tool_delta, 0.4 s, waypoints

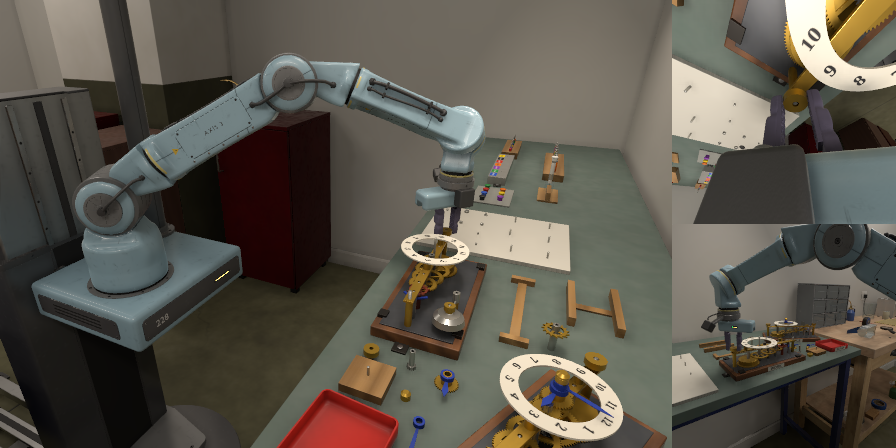R 235 368 806, 1 100 -1, -94 1 -34, 23. Base. Camera 461, 0 41 91, 100 0 0

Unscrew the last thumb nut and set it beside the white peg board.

R491505501499500392477 B500500500
